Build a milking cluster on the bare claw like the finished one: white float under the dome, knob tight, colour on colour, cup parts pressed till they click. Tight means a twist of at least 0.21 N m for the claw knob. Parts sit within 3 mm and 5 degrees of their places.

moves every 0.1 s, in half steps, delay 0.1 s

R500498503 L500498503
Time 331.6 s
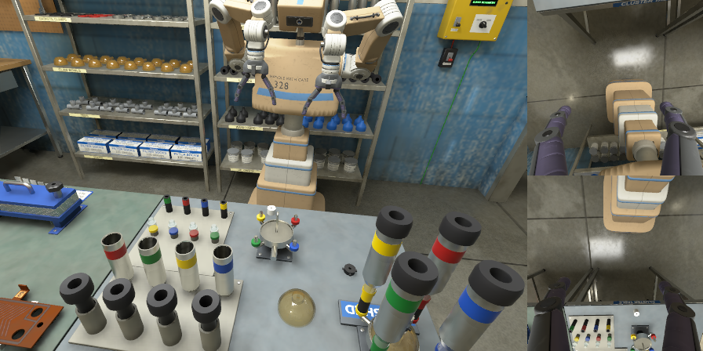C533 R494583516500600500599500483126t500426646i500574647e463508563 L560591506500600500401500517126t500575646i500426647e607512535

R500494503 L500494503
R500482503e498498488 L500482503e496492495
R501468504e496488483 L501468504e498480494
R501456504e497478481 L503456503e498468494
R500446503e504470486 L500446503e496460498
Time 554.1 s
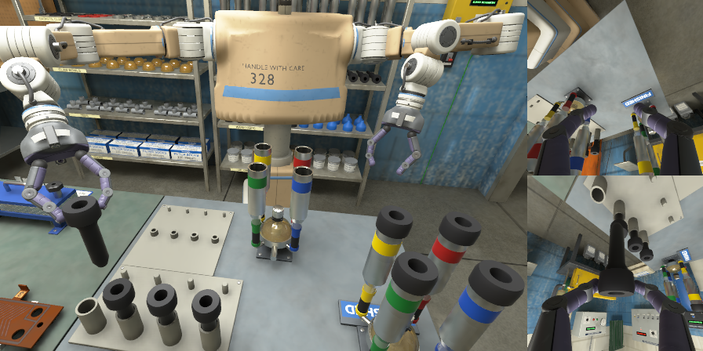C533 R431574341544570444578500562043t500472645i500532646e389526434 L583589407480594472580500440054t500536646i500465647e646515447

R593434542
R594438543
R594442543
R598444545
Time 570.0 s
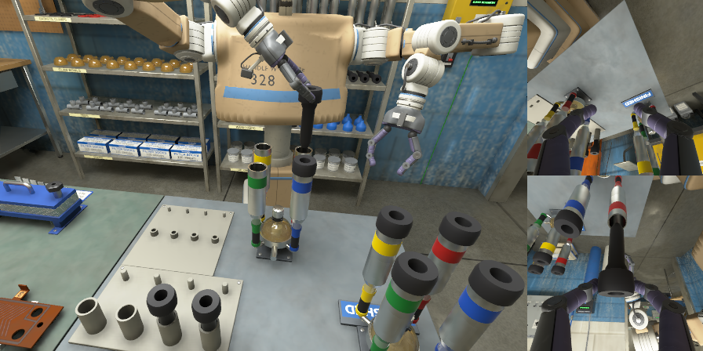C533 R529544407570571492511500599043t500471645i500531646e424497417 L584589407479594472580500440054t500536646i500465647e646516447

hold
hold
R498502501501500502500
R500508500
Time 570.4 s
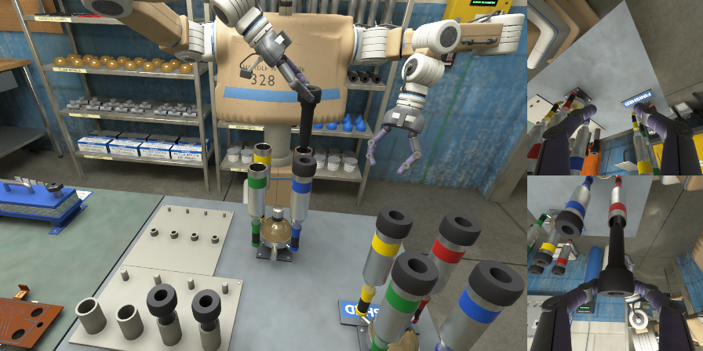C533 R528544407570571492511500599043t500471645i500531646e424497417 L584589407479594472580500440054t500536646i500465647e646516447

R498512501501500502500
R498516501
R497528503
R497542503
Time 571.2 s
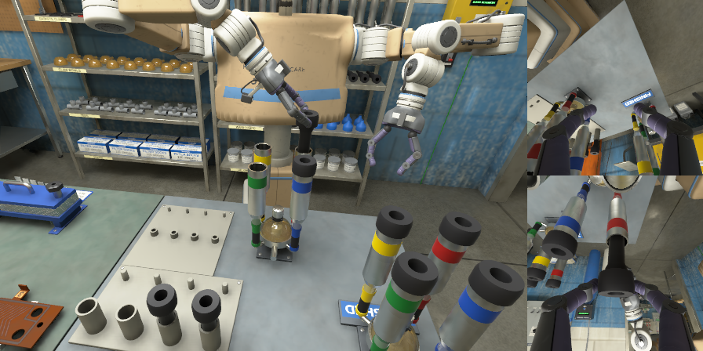C533 R528560407570571493511499599043t500471645i500531646e425505414 L584589407479594472580500440054t500536646i500465647e646516447

R497562503e502540487
R498554501e502534490
R498540501500500500500e502526493
R497526503
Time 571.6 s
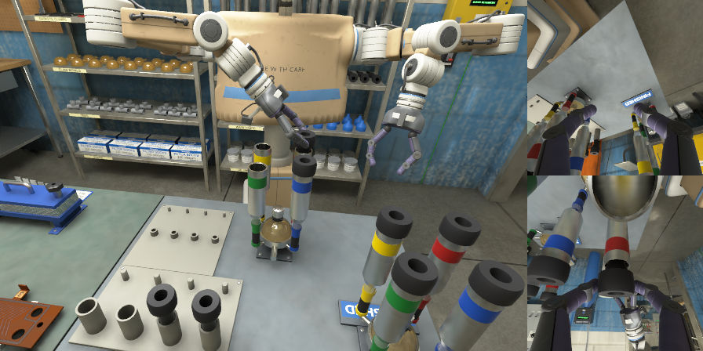C533 R528572407570571493511499599043t500471645i500531646e425513411 L584589407479594472580500440054t500536646i500465647e646516447

R497516503
R497516503
R497518503
R496524501
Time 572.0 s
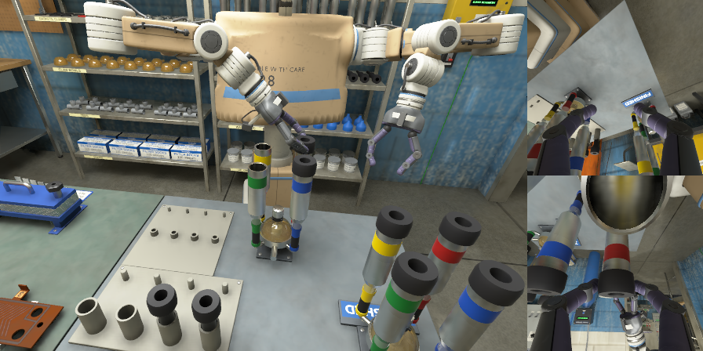C533 R529575407570571493511499599043t500472645i500532646e425516410 L584589408479594472580500440054t500536646i500465647e646516447

R496526501
R494530502
hold
hold
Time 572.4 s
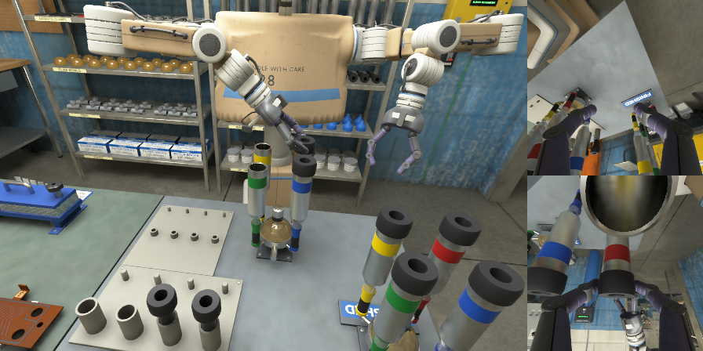C533 R529575407571570492511499599043t500472644i500532646e425517410 L584589408480594472580500440054t500536646i500465647e646516447

hold
R495514504
R495500504
R497496503
R497492503
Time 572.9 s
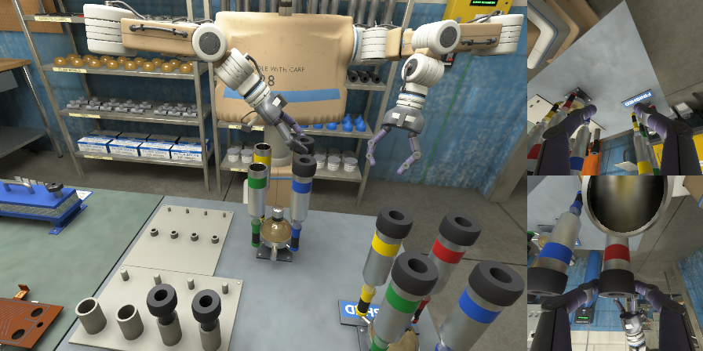C533 R528575407570571493511499599043t500472645i500532646e425516410 L584589407479594472580500440054t500536646i500465647e646516447

hold
hold
hold
R498496504t500522493i500466488
R497498503t500501500i500499500
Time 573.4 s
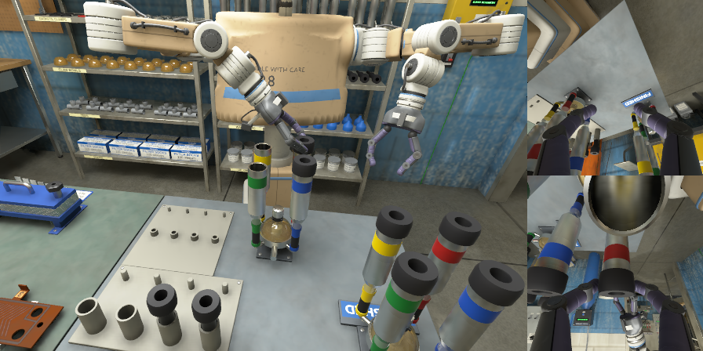C533 R528575407570572493511499599043t500472645i500532646e425516410 L584589407479594472580500440054t500536646i500465647e646516447

R497496503t500498500i500502500
R497490503t500496500i500503500
R498470501t500489500i500509500
R496450498t500486501i500510500
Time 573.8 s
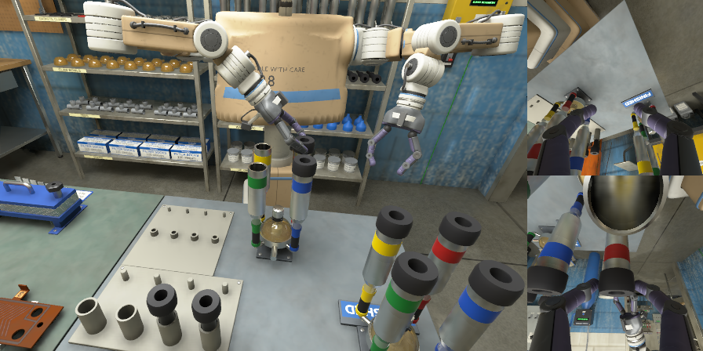C533 R528574407570571493511499599050t500469645i500535647e425515410 L584589407479594472580500440054t500536646i500465647e646516447

R481446484500502500500t500491501i500506500
R464456467500506500500
R445474444500508500500
R431490427500510500500e446504522
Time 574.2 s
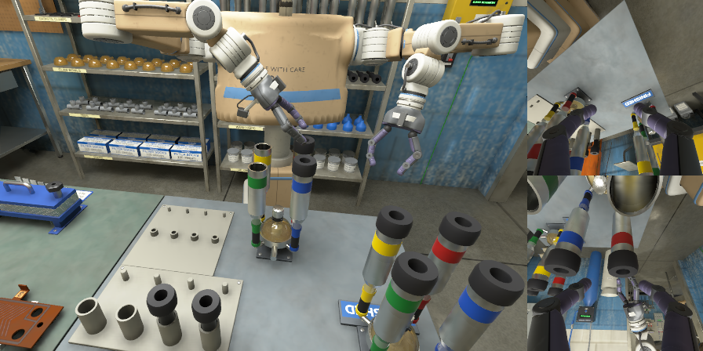C533 R525565403570571491513499599069t500457646i500543647e421510413 L584589407479594472580500440054t500536646i500465647e646516447

R422502420500512500500e444510524
R422510420500514500500e451518520
R422516420500516500500e460518518
R426520421498516501500
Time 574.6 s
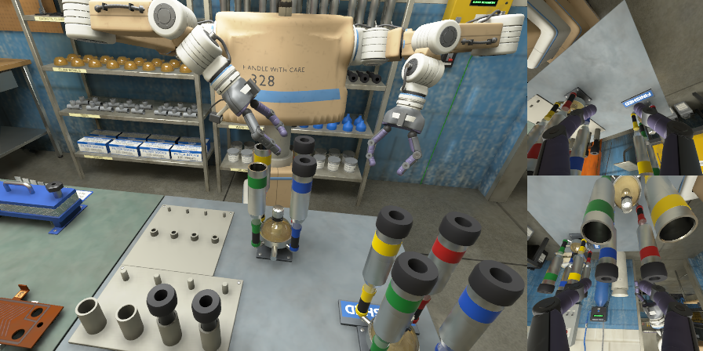C533 R510565387569571486521499598069t500457646i500543647e410512418 L584589407479594472580500440054t500536646i500465647e646516447

R426524421498516501500
R427526423497516500500
R427528423499518498500
R428532424500518500500
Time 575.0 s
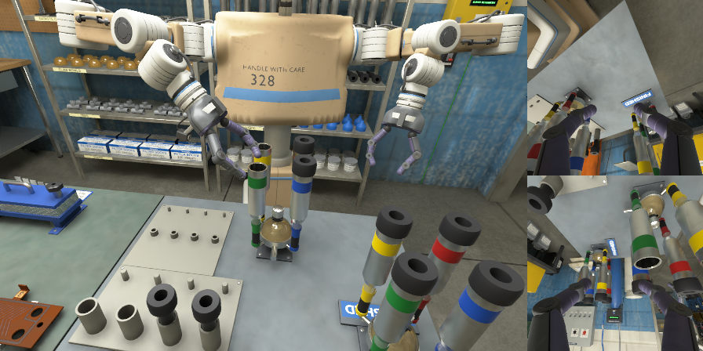C533 R495570370567571478531499595069t500457646i500543647e404516420 L584589407479594472580500440054t500536646i500465647e646516447

R428536424498518501500
R428538424498518501500
R430542426498518501500
R434546428497518500500
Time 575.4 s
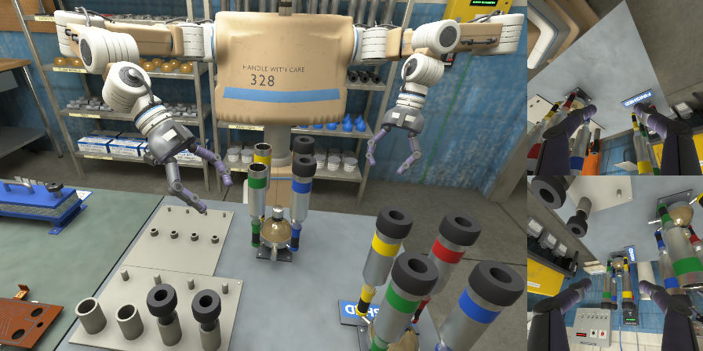C533 R480578354564571470543499590069t500457646i500543647e403521421 L584589407480594472580500440054t500536646i500465647e646516447

R435552429497516500500
R438558432498516501500
R443568438498514501500
R449576446498514501500
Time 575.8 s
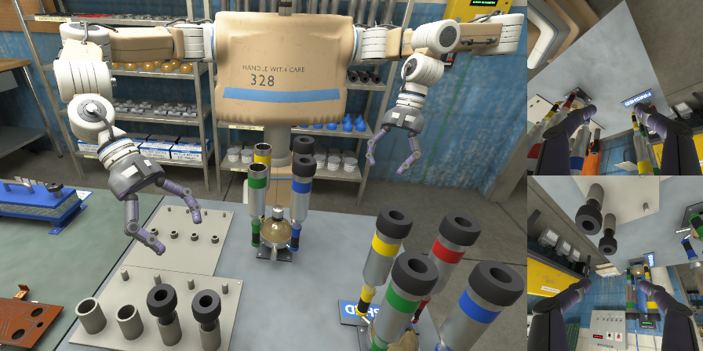C533 R466589338560571463552500585069t500457646i500543647e406527418 L583589407480594472580500440054t500536646i500465647e646516447

R463582463497510500500
R482580481497508500500
R495566494
R500546500
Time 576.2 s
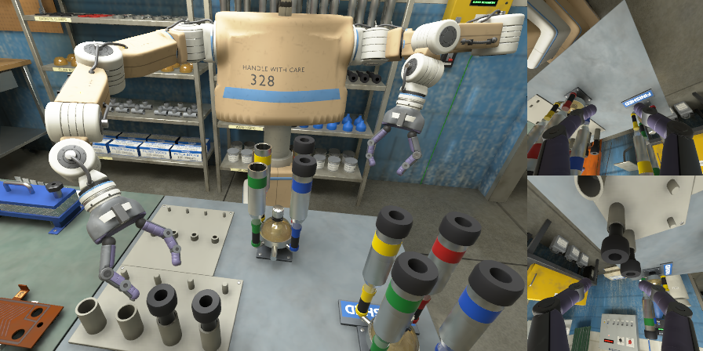C533 R458605330558571459558500582069t500457646i500543647e413537414 L583589407480594472580500440054t500536646i500465647e646516447

R501520502500502500500
R501506504
hold
hold
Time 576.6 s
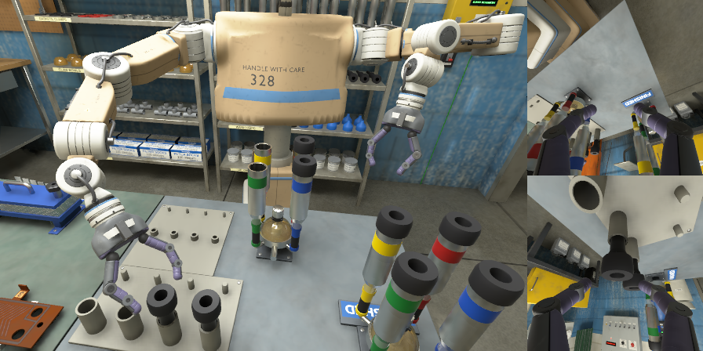C533 R458612329557571458559500581069t500457646i500543647e415541413 L584589407480594472580500440054t500536646i500465647e646516447

hold
hold
R503496503
R504496505
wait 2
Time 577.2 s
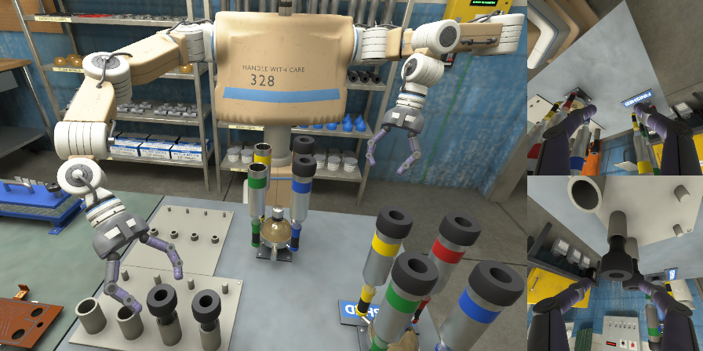C533 R459612329557571458559500581069t500457646i500543647e415541413 L584589407480594472580500440054t500536646i500465647e646516447

hold
R501508504t500505500i500495500
R501520504
R501526504t500505500i500495500
R500522503t500505500i500495500
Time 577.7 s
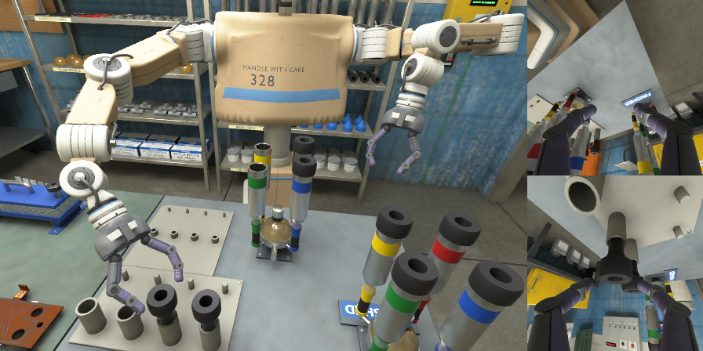C533 R459614329557571458559500581063t500460646i500540647e416542413 L584589407480594472580500440054t500536646i500465647e646516447

R498516504t500505500i500495500
R501510504t500505500i500495500
Rt500505500i500495500
Rt500505500i500495500
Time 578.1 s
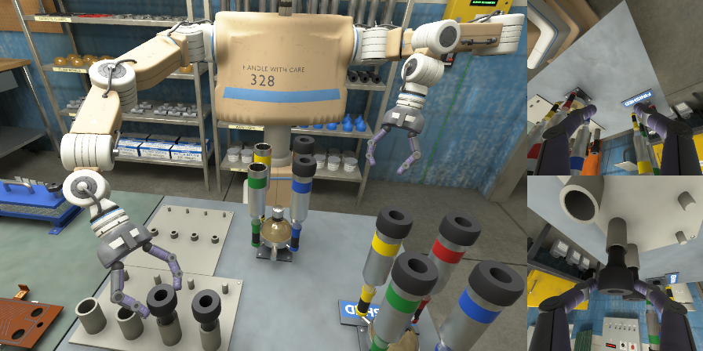C533 R459618329557571458559500581052t500466646i500534647e418545413 L584589407480594472580500440054t500536646i500465647e646516447

Rt500501500i500499500
Rt500515496i500477494
Rt500531488i500455480
R500492503t500542479i500443465
R501474504i500445466
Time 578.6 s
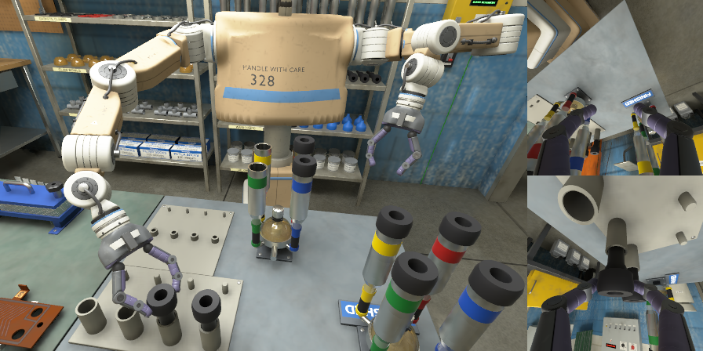C533 R459618329557571458559500581044t500470646i500530646e418545413 L584589407480594472580500440054t500536646i500465647e646516447

R500450506t500542479i500444465
R500430506i500443465
R498420504t500541480
R500416503
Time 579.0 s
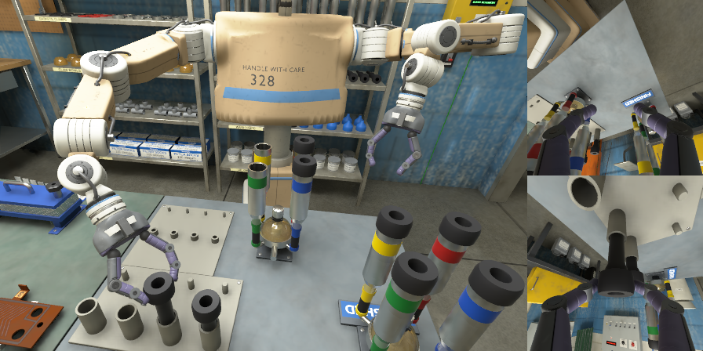C533 R459608329557571458559500581043t500471645i500531646e414540414 L583589407480594472580500440054t500536646i500465647e646516447

R502414506e488446502
R508404512
R514394522
R524390535
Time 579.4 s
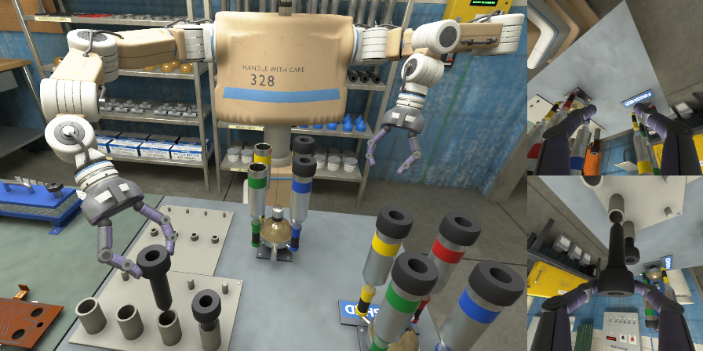C533 R460591330557571458559500580043t500471645i500531646e410529415 L583589407480594472580500440054t500536646i500465647e646516447

R530394545
R537402553
R542408559
R547414565
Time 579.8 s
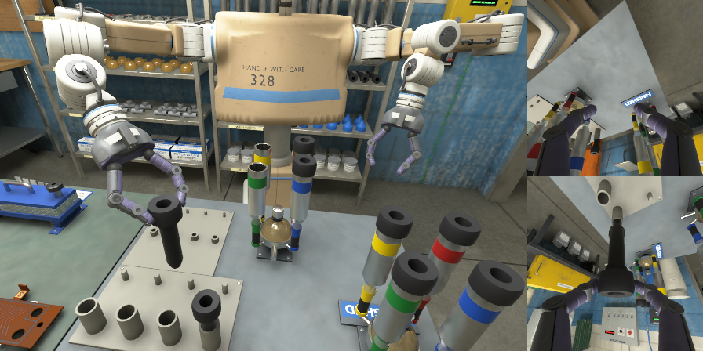C533 R466570339557571457560501580043t500471645i500531646e404518420 L584589407480594472580500440054t500536646i500465647e646516447

R550416568
R551422570e499458514
R555424574e503456513
R556432576e506462510
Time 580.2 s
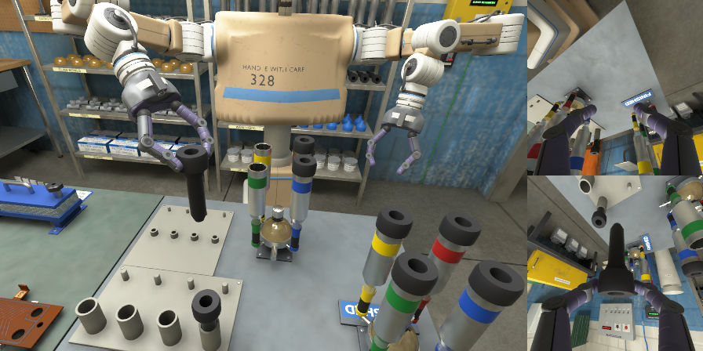C533 R476554353557571457560501580043t500471645i500531646e401510425 L583589407480594472580500440054t500536646i500465647e646516447

R559434579e512462508
R561438582
R563446583
R562456586
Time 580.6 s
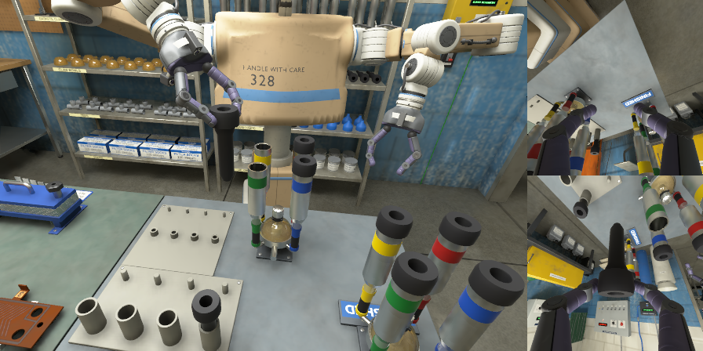C533 R488541369557571457560501580043t500471645i500531646e402502427 L584589407480594472580500440054t500536646i500465647e646516447

R561468585
R548494569
R533520548
R515534524
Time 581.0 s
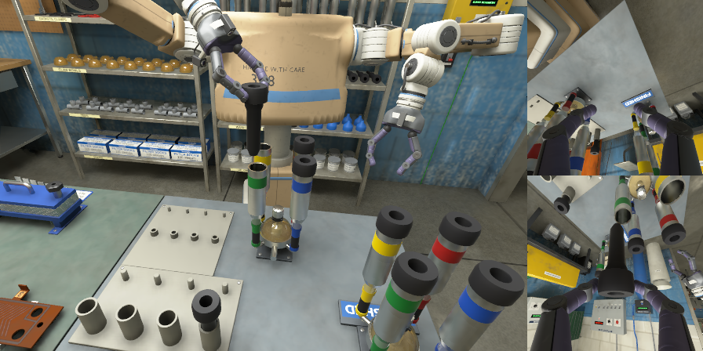C533 R499538384557571458560501580043t500471645i500531646e407495427 L584589407479594472580500440054t500536646i500465647e646516447

R505534509
R498522501
R497506503
R498498504
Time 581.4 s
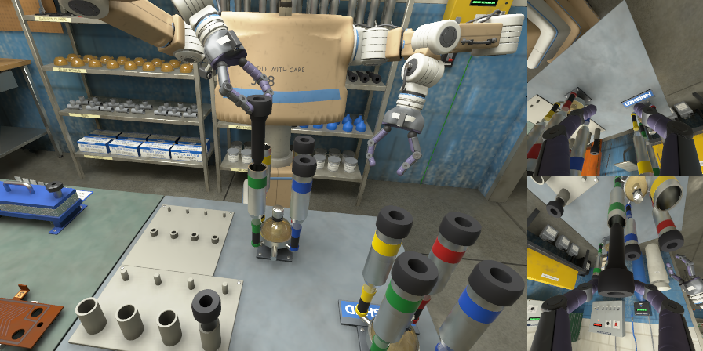C533 R501544385557571458559500581043t500471645i500531646e408498425 L584589407480594472580500440054t500536646i500465647e646516447

hold
R500498503
R500502500
R500508497503500500500
R500512497e502502496
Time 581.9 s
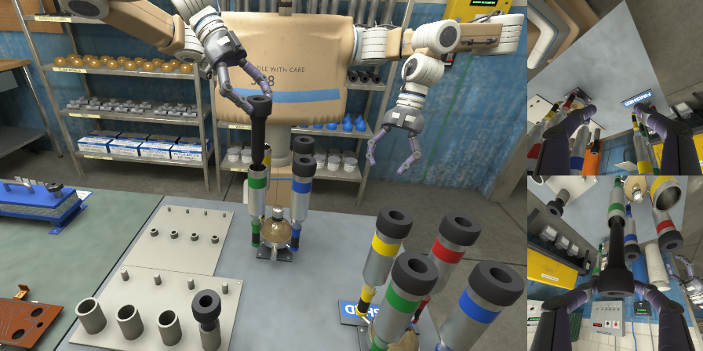C533 R501544385557571458559500581043t500471645i500531646e408498425 L584589407480594472580500440054t500536646i500465647e646516447

R498518501
R497528503
R497542503
R498554501
